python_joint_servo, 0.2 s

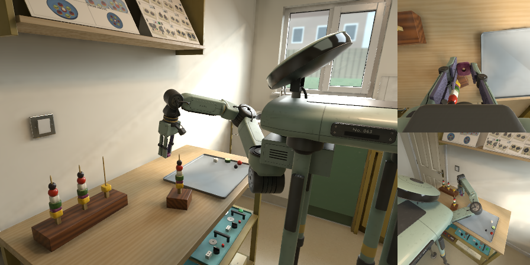R joints 59 115 -65 109 -68 98 -117, 671 22 207, 20 -2 -98, -9 -100 0, 29. Torso joints 617. Base. Camera 32 809 574, 49 -83 -27, -86 -52 1
arm.servo_j([1.023, 2.004, -1.140, 1.904, -1.193, 1.707, -2.041])
arm.gripper.move(0.029)
torso.move(0.617)
base.move(0.000, 0.000, 0.000)

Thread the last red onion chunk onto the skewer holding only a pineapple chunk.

arm.servo_j([0.846, 2.001, -1.165, 1.782, -1.242, 1.752, -2.017])
arm.gripper.move(0.026)
torso.move(0.618)
